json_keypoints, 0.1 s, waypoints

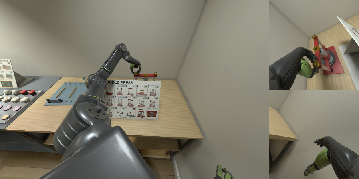R 368 -134 71, 58 0 -81, 81 -1 58, 96, tips 15 -12 123, 21 106 124, 4 106 125, -13 107 122, -28 104 102. L 488 572 240, -1 0 -100, -93 36 1, 21, tips 16 -30 124, 23 -67 125, 6 -65 125, -10 -40 62, -21 -40 55. Base. Head 51 43. Camera 74 67 647, 46 57 -68, 78 -63 0
{"right": {"points": [298.0, -133.7, 169.0, 320.9, -133.2, 37.7, 415.1, -134.9, 105.3], "thumb": [14.9, -12.1, 123.0], "index": [21.1, 105.7, 124.2], "middle": [3.9, 106.4, 125.3], "ring": [-12.5, 106.7, 121.6], "little": [-28.1, 104.4, 102.2]}, "left": {"points": [488.7, 571.6, 359.5, 468.8, 579.4, 239.7, 507.3, 564.5, 239.4], "thumb": [15.7, -30.0, 123.6], "index": [23.5, -67.0, 125.1], "middle": [6.2, -65.5, 124.6], "ring": [-10.1, -40.0, 62.0], "little": [-21.3, -39.5, 55.4]}, "base": [0.0, 0.0, 0.000], "head": [0.895, 0.742]}

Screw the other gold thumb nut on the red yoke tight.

{"right": {"points": [297.4, -133.6, 168.7, 320.9, -133.3, 37.5, 414.8, -135.0, 105.6], "thumb": [14.9, -12.0, 123.1], "index": [21.1, 105.6, 124.3], "ring": [-12.6, 106.7, 121.6]}, "left": {"points": [488.5, 570.8, 359.7, 466.2, 576.2, 239.7, 510.8, 565.7, 239.8], "thumb": [15.8, -29.0, 123.6], "index": [23.5, -70.2, 125.1], "middle": [6.1, -68.5, 124.7], "ring": [-10.2, -40.0, 62.8], "little": [-21.1, -39.0, 56.2]}, "base": [0.0, -0.1, 0.000], "head": [0.892, 0.741]}
